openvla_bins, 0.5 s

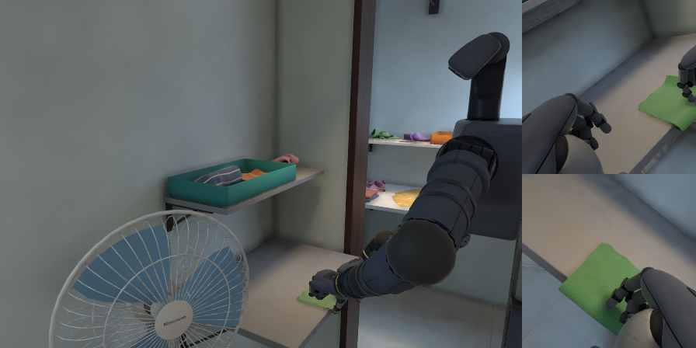R 278 394 1217, -5 99 8, -91 -8 41, 33, tips 15 13 124, 15 79 126, 6 44 74, -10 40 66, -21 39 60. L 179 343 1026, -3 83 56, 55 48 -68, 33, tips 15 -13 124, 15 -80 125, 6 -44 74, -10 -40 66, -21 -39 59. Base. Camera 1419, 0 -98 -21

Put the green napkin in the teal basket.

125 133 129 172 137 173 97 128 126 128 128 131 128 128 128 128 128 128 128 128 128 128 128 128 128 128 128 128 89 128 128 128 128 128 128 128 128 128 128 128 128 128 128 128 128 128 128
